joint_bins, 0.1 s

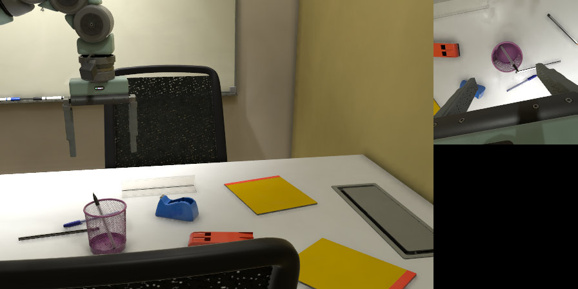R joints 53 -16 -31 -12 40 36 -98, 151 586 226, 0 0 -100, 10 -99 0, 110. Torso joints 423. Base. Camera 1119 673 535, -94 15 -31, 15 99 0

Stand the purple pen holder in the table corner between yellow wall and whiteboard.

131 130 130 128 129 126 119 255 128 128 128 128
